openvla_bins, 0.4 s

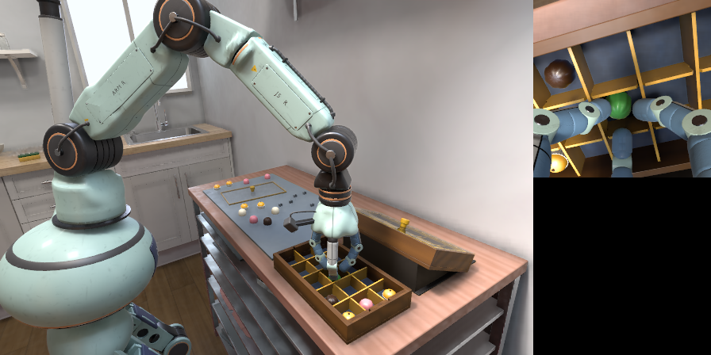R 140 185 604, 7 94 32, 30 -33 90, 22, tips 0 -19 147, 17 9 146, -16 9 146. Base. Camera 425, -8 -94 -32

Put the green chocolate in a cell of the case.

128 128 128 128 128 128 60 128 127 128 129 128 128 126 129 128 128 128 128
